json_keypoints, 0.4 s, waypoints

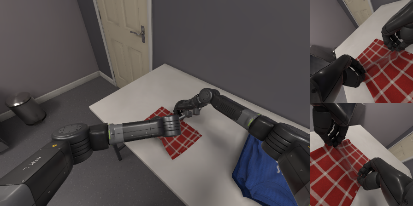R 566 -168 870, -6 4 -100, 58 82 0, 0, tips 16 44 122, 22 57 125, 4 55 124, -12 52 122, -28 54 110. L 471 -49 888, 3 -6 -100, -87 -48 0, 0, tips 16 -43 122, 21 -57 125, 5 -56 124, -12 -54 122, -28 -55 109. Base. Head -3 45. Camera 75 -6 1486, 71 -4 -71, -5 -100 0
{"right": {"points": [572.8, -173.4, 990.2, 560.4, -176.6, 870.5, 571.9, -160.2, 870.5], "thumb": [16.3, 43.6, 122.0], "index": [21.5, 57.0, 125.0], "middle": [4.2, 54.6, 123.8], "ring": [-12.3, 52.2, 121.6], "little": [-28.1, 54.3, 109.5]}, "left": {"points": [466.8, -41.3, 1007.6, 462.0, -53.5, 887.9, 479.5, -43.8, 887.9], "thumb": [15.7, -43.5, 121.8], "index": [21.0, -57.1, 125.0], "middle": [4.6, -56.3, 123.8], "ring": [-12.4, -53.6, 121.6], "little": [-28.0, -55.2, 109.3]}, "base": [0.0, 0.0, 0.000], "head": [-0.051, 0.780]}

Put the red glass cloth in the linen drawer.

{"right": {"points": [573.9, -172.3, 985.5, 558.6, -179.5, 865.8, 575.9, -155.0, 865.9], "thumb": [15.1, 32.5, 124.3], "index": [21.2, 61.2, 125.2], "middle": [4.1, 61.0, 125.1], "ring": [-12.3, 60.6, 121.6], "little": [-28.1, 61.5, 109.5]}, "left": {"thumb": [17.0, -52.4, 118.3], "index": [20.1, -49.7, 122.1], "middle": [4.6, -54.8, 123.1], "ring": [-12.4, -53.5, 121.6], "little": [-27.9, -55.9, 109.3]}, "base": [0.0, 0.2, 0.000]}
